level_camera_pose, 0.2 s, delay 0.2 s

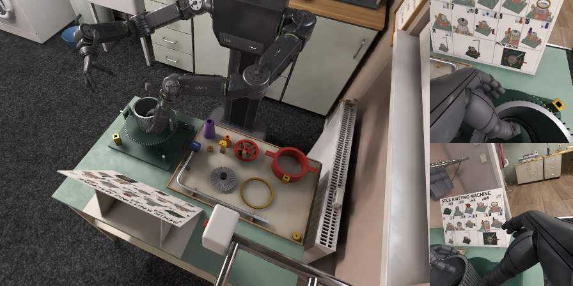R -389 701 727, 72 57 -39, -48 0 -88, 81, tips 13 -10 103, 18 89 104, 3 90 105, -11 90 102, -24 88 86. L -233 816 625, -64 74 20, -13 -36 92, 51, tips 13 -7 104, 18 -70 105, 3 -71 105, -11 -71 102, -23 -73 92. Base. Camera 981, 3 83 55, 100 -4 0
R403675432572557461452500412081t500500500i500500500m500500500r500500500l500500500 L442704406436574520487464592051t500500500i500500500m500500500r500500500l500500500 B500500500

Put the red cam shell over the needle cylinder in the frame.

L442691406436574520487464592050
